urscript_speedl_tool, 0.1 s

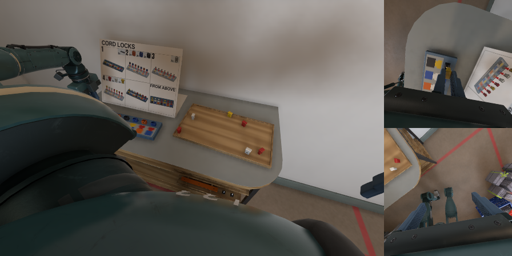R 336 249 51, 0 100 0, 77 0 -64, 110. L -433 433 539, 0 100 0, 27 0 96, 13. Base. Head 40 48. Camera 1281, 0 74 67, 100 0 0

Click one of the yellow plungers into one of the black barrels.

speedl(in_tool([0.000, 0.000, 0.000, 0.00, 0.00, 0.00]), a=5) # right
rq_move(0) # right
speedl(in_tool([-0.007, -0.008, 0.016, 0.00, 0.00, 0.04]), a=5) # left
rq_move(255) # left
set_base([0.000, 0.000, 0.00])
set_head([0.00, 0.00])
